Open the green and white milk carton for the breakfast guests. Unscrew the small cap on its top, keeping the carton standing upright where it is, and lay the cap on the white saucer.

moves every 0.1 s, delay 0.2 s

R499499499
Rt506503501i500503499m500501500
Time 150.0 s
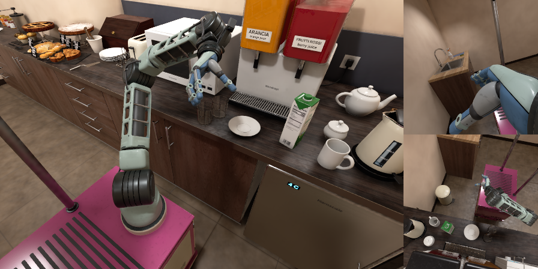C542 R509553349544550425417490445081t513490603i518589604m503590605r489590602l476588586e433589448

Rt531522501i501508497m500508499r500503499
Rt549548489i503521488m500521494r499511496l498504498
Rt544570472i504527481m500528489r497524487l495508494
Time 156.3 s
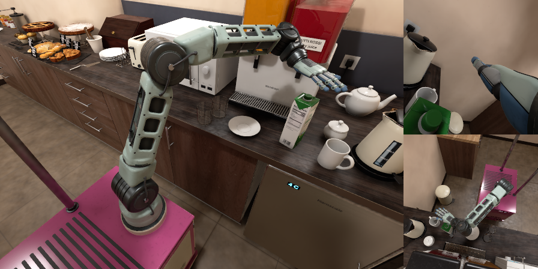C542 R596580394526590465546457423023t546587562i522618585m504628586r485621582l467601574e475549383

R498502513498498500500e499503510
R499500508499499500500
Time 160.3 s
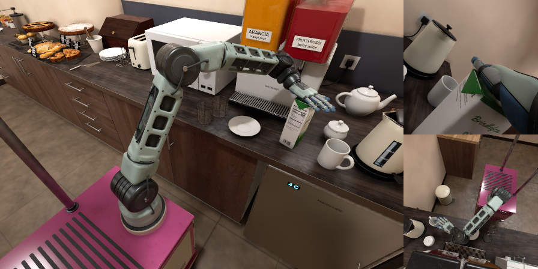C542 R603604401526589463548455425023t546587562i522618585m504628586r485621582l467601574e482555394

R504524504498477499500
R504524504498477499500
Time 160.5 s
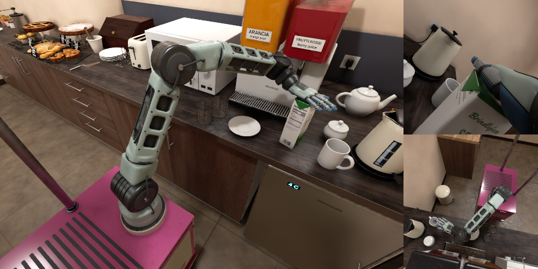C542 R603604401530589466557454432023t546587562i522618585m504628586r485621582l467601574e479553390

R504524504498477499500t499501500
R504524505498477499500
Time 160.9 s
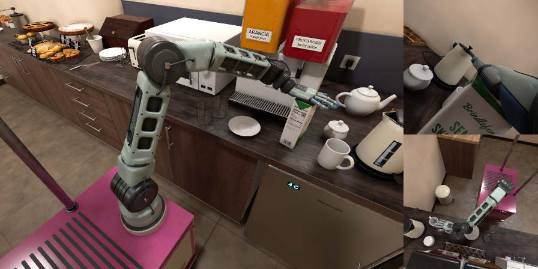C542 R604604403540589478576454454023t547587562i522618585m504628586r485621582l467601574e472547382

R504524504498478498500t498500500
R504524504499478498500t498501500
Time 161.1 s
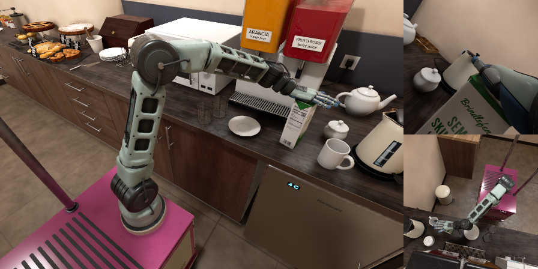C542 R604604404543589484583454468024t548587562i522618585m504628586r485621582l467601574e469545378

R504524504499482499500
R504523502499487500500
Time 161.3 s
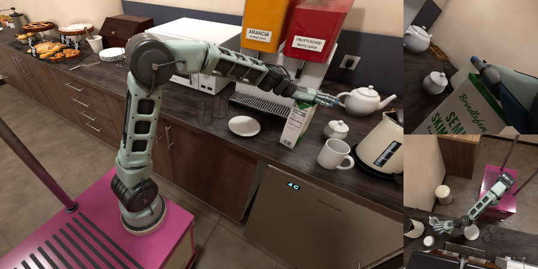C542 R604604405546589491587453482024t549586562i522618585m504628586r485621582l467602574e466544374

R503517501498493500500
R502510500t498501500
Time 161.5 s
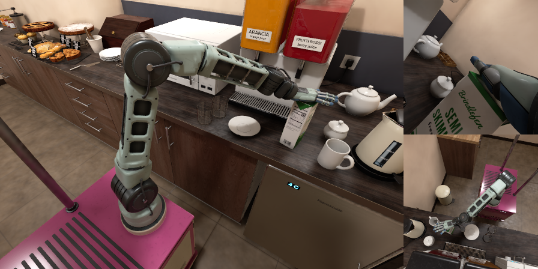C542 R604604406547588498588453494024t548587562i522618585m504628586r485621582l466602574e465543372

R501504499t498501500
R500498499499499498500
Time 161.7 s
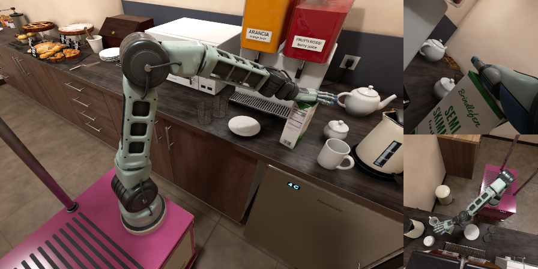C542 R604604406546589501589454499024t547587562i522618585m504628586r485621582l466602574e465543370

R500494499t499500500
R500490499500502498500t498501500
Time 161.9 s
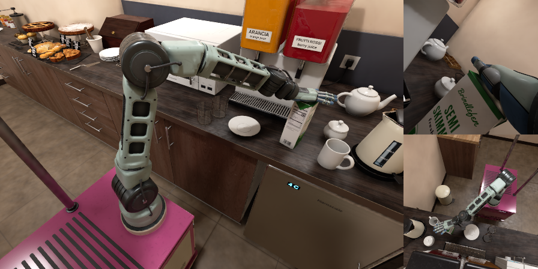C542 R603604406545589500589455500023t547587562i522618584m504628586r485621582l466602573e464543370

R500490497500510498500t499500500
R499494496500520499500
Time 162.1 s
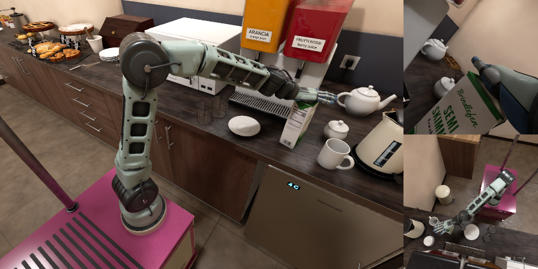C542 R604604406546589500589454500023t546588562i522618584m504628586r485621582l466602573e464542370

R499497495500532500500t501499500
R499499493500543500500
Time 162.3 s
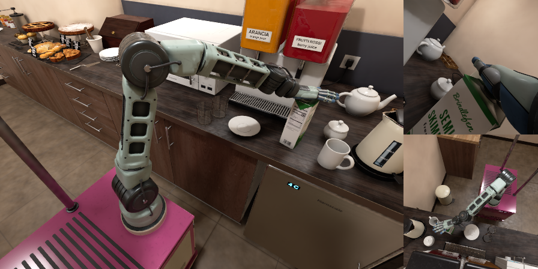C542 R604602406547588497588453494023t545588562i522618584m504628586r485621582l466602573e464543370

R498500492500547500500
R496501493500547501500l500500499
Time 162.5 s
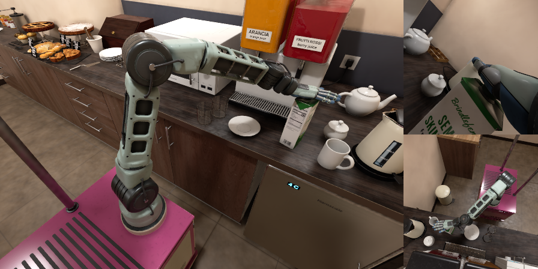C542 R604601404545588486585453475023t545588562i522618584m504628586r485621582l466602573e466544375

R495501495500538501500
R495503496500528501500
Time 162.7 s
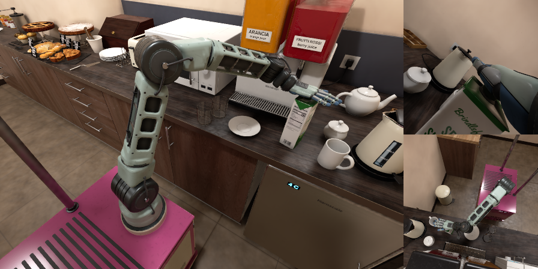C542 R604601402538588472570453447024t546587562i522618584m504628586r485621582l466602573e472548384

R497504497500515501500l500502497
R499507499l500502497e509506504
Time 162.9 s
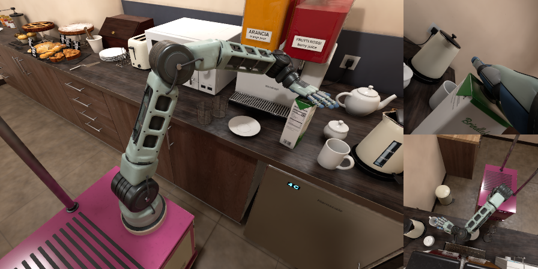C542 R602602401528588462552453429024t546587562i522618584m504628586r485621582l467601574e479553392

R501508499499501500500e506503500
R501511500t502500500
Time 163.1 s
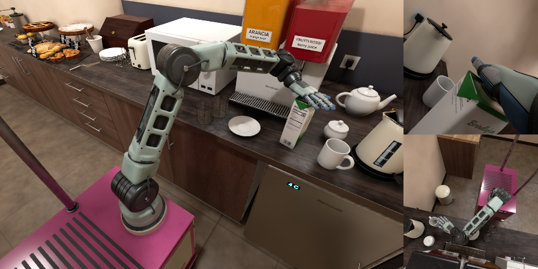C542 R602603400523588459543453423024t546587562i522619584m504628586r485621582l467601575e482556395

R502515501500500500500
R503519502500499501500t499501500
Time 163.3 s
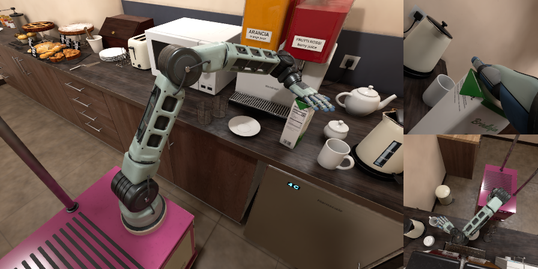C542 R602604400523588459542453422024t546587562i522619584m504628586r485621582l467601574e484557395

R503519502499495501500
R503519502499489501500t498501500i500500499
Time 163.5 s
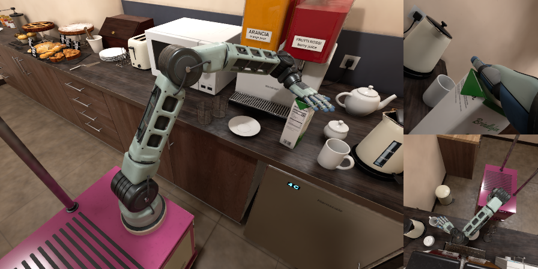C542 R602604400523588459541453422024t548587562i522619584m504628586r485621582l467601574e484557395

R504519503498481500500
R504519504498474500500t499500501
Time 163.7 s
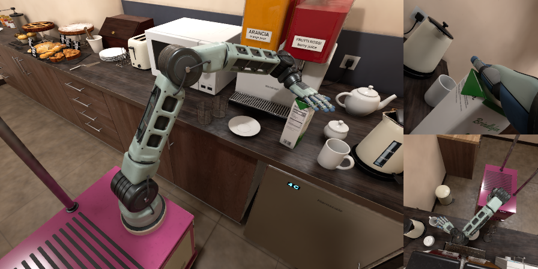C542 R602604400524589460544454423024t548587562i522619584m504628586r485621582l467601574e483556395

R504519505498471500500t499500501i500500499
R504519505498470499500i500504496
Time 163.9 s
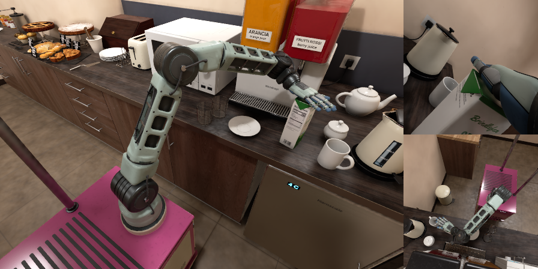C542 R603604401529589464553454429023t548587562i522617585m504628586r485621582l467601574e480553391

R503519505498470499500
R503519505499470500500
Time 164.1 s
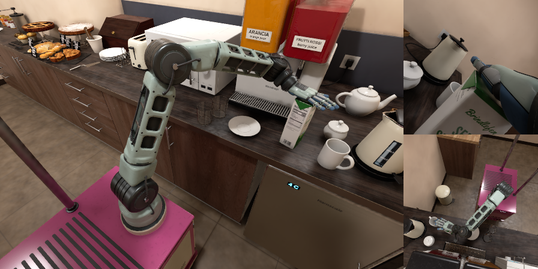C542 R604604402536589471567454442023t548587563i522617586m504628586r485621582l467601574e475550386

R503519505499470500500
R502518505499471499500t498501500i500500499
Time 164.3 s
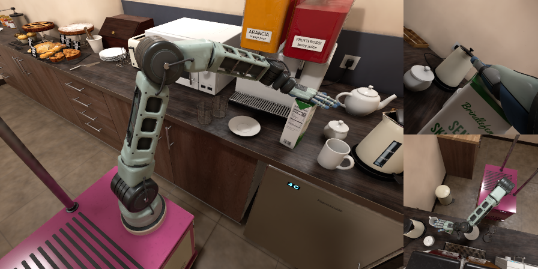C542 R604604403542588479578453458024t548587563i522618584m504628586r485621582l467602574e471546380

R502518504499476499500
R502517503499482499500t498501499
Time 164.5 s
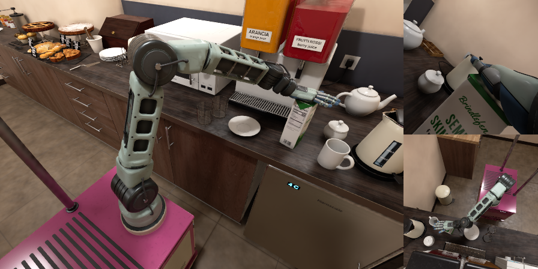C542 R604604405545589488585454476025t548587563i522620583m504628586r485621582l467602574e467544375

R501510502500490500500t497501499i500500499
R500502501t498501499i500500499
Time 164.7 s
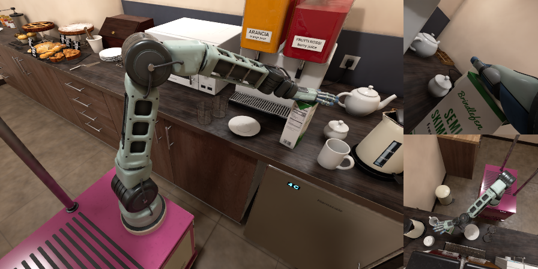C542 R604604406547588496588453492024t548587563i522618584m504628586r485621582l467602574e465543372

R500495500500499499500t498501500i501503496
R500491499500501498500t500501500
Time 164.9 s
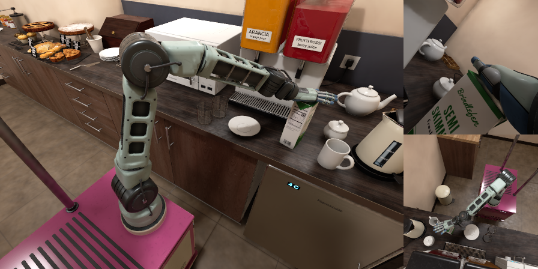C542 R604604406546589500589454499023t546587562i522617585m504628586r485621582l467602574e464543370

R499490498500510499500
R499493496500521500500
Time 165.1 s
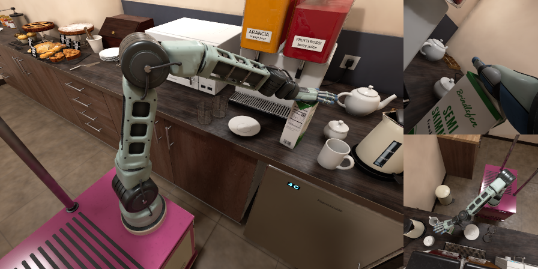C542 R604604406546589500589454500022t546588562i522616587m504628586r485621582l467602573e464542369

R499497494500533500500t500500501
R499499493499542500500
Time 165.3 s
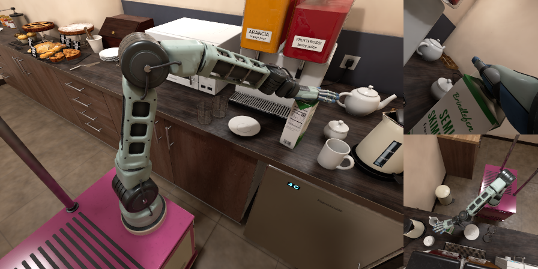C542 R604602406546589497588453494023t546588562i522618585m504628586r485621582l467602573e464543370

R497500493499546500500
R496501493500545501500t501499500l500501498
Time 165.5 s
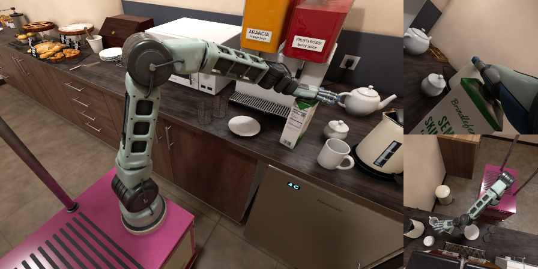C542 R604601404545588487584453474023t546588562i522618585m504628586r485621582l467602573e466544374

R496501495500538501500t501500500
R496502497499527501500l500500499
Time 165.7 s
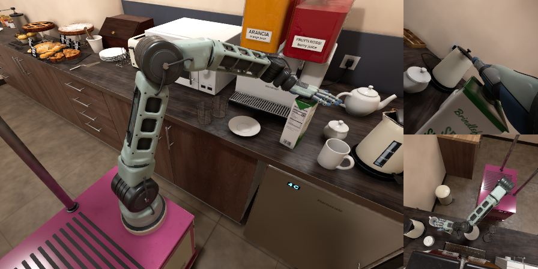C542 R604601402538588472570453447023t546588563i522618585m504628586r485621582l467602573e472548383

R497505498499515500500l499502498
R499507499500505500500
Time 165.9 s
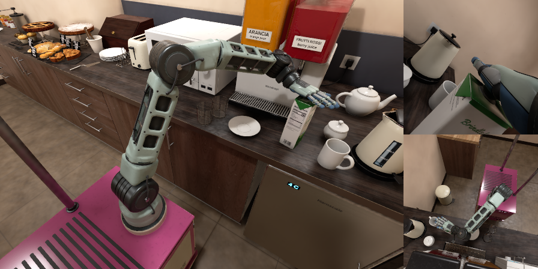C542 R603602400528588462552453428023t546587563i522618585m504628586r485621582l467602574e479553391

R500508500
R501512500l500501499
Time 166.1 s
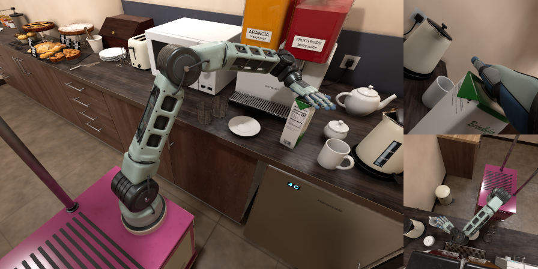C542 R602603400523588459542453423023t547587563i522618585m504628586r485621582l467601574e483556395

R502515500l500501499
R503519501
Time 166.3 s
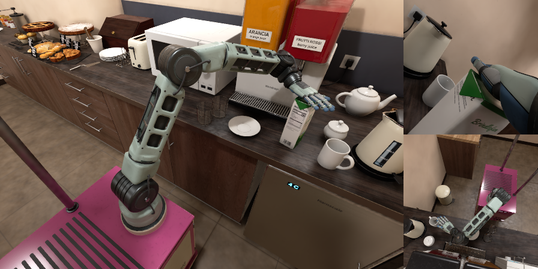C542 R602604400523588459542453422024t547587563i522618585m504628586r485621582l466603572e483557396

hold
R502519500
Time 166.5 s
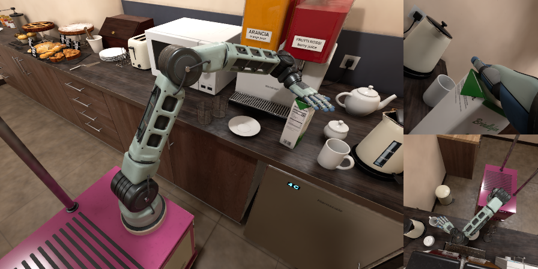C542 R602604400523588459541453422024t547587563i522618585m504628586r485621582l466603572e484557396

Rt499500500
hold
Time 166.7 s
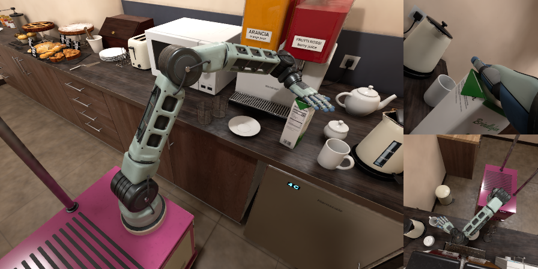C542 R602604400523589460541454422024t547587563i522618585m504628586r485621582l466604571e484557396

R503519500498499501500
R503519501498495500500
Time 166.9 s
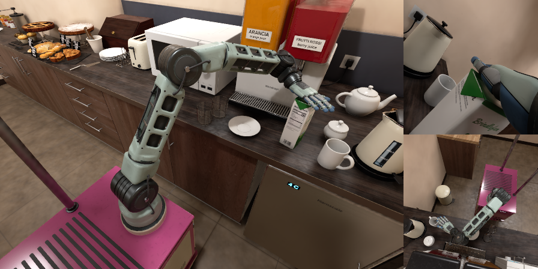C542 R602604400523589460542454421023t547587563i522618584m504628586r485621582l466604571e484557396

R503519501498489500500t499501500
R504519502498481500500t501500500
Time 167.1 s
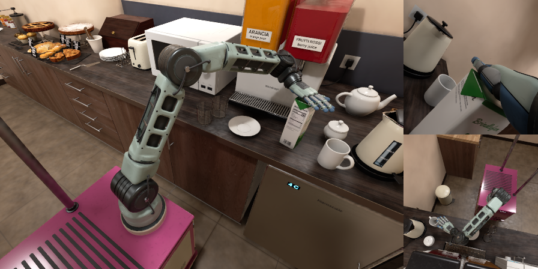C542 R602604400523589460542454422023t546587562i522618584m504628586r485621582l466604571e484557396

R505519504498474500500t499501500
R504519504498471500500t500500499
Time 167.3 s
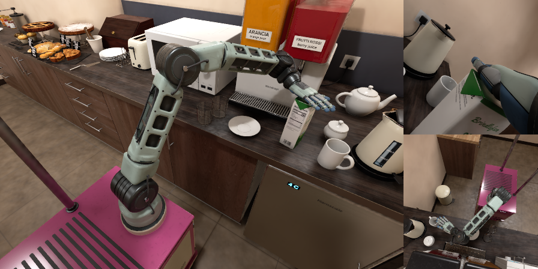C542 R602604401526589462548454425023t546587562i522618584m504628586r485621582l466604571e482555394

R504519504498471500500
R504519505498470499500t497501500
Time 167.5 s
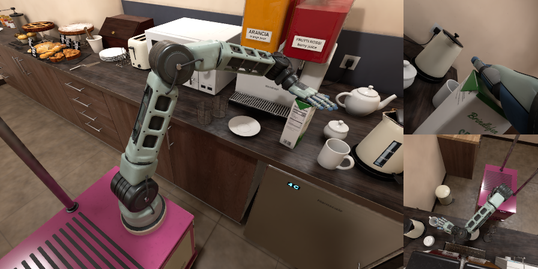C542 R603604402533589467561454435024t547587562i522618584m504628586r485621582l466604571e477551389

R503519505499469499500t494502501
R502519505499470500500t497501501
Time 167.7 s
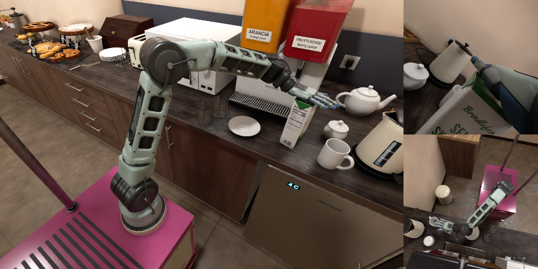C542 R604604403539589474573454449024t549587562i522618584m504628586r485621582l466604571e473548384

R503519504499471499500i500502497
R503518504499476499500
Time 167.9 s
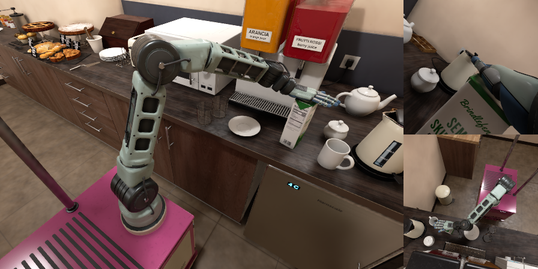C542 R604604404544588484582453467023t546588562i522618584m504628586r485621582l466604571e469545378

R502517503499483500500t501499500
R501510501500490500500
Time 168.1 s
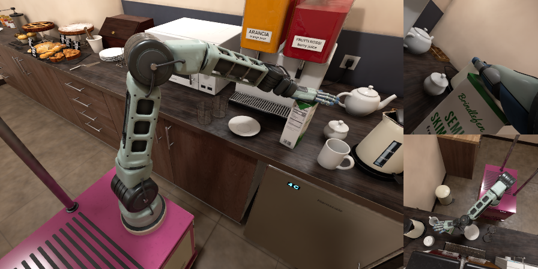C542 R604604405547588493587453486023t545588563i522619584m504628586r485621582l466604571e466544373

R500502500
R500496500t499500499
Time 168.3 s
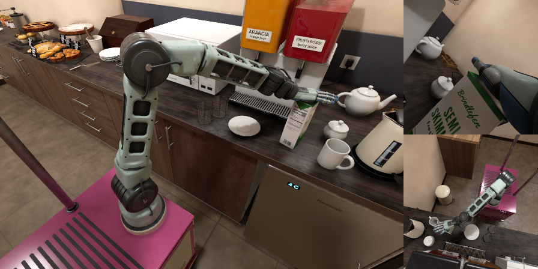C542 R604604406547588498588453497023t546588563i522618584m504628586r485621582l466604571e465543371

R500491499500501498500t502499499
R500490498500509499500t500501500
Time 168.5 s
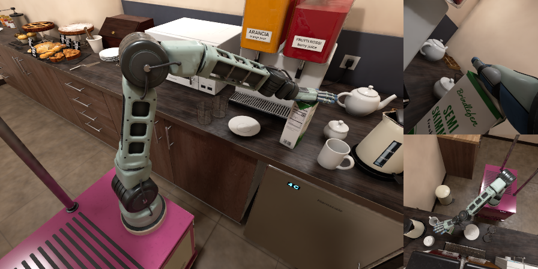C542 R603604406546589500589454500024t546587563i522618584m504628586r485621582l466604571e464542370

R499493496500520500500t499501500
R499497495500533500500
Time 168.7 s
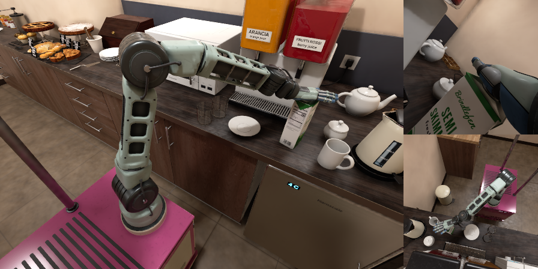C542 R604603406547588499588453499024t546587562i522618584m504628586r485621582l466604571e464542370

R499499493500543500500t500500501e524513532
R497500493500546500500t501500500
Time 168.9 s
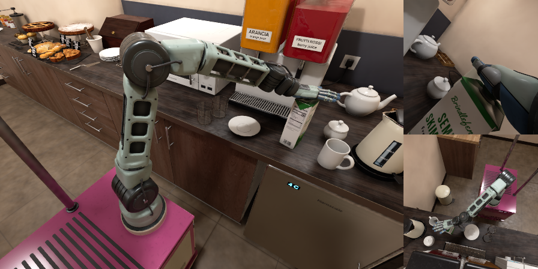C542 R604601405546588493587453486024t547587562i522618584m504628586r485621582l466604571e465543372

R496501492499546501500
R495501495499537501500
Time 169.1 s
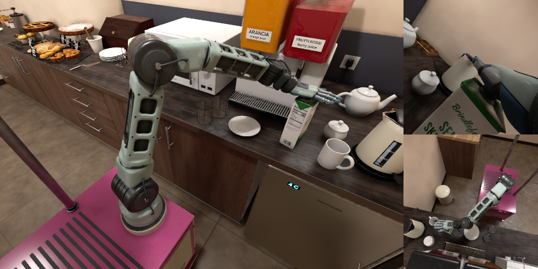C542 R604601403542588479579453460023t545588562i522618584m504628586r485621582l466604571e469546378

R496503497500528501500t501500500
R497504497500515500500
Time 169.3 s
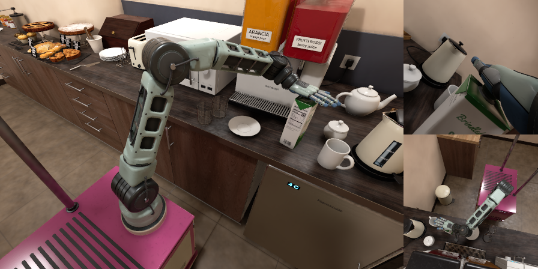C542 R603601401533588466560453436023t547587562i522618584m504628586r485621582l466604571e477550387

R499507499
R500508500t498501500
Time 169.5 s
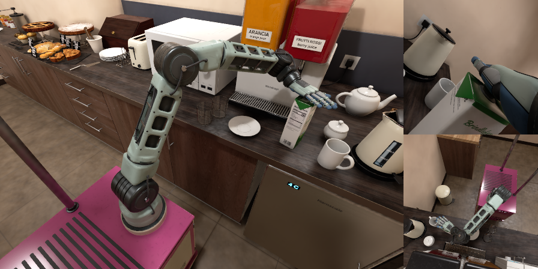C542 R602602400524588460545453424023t547587562i522618584m504628586r485621582l466604571e482555393

R502512500t497501500
R502515500t496501500
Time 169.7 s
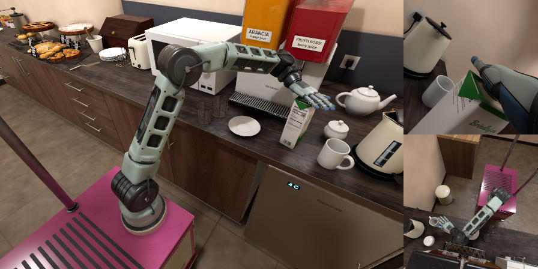C542 R602603400523588459542453422024t548587562i522618584m504628586r485621582l466604571e483556395

R503519500t498500500
R503519501499495501500t501499500
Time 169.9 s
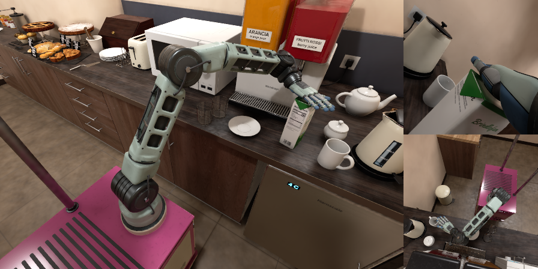C542 R602604400523588459541453422023t547587562i522619584m504628586r485621582l466604571e484557395

R503519502499489501500
R504519503498480500500
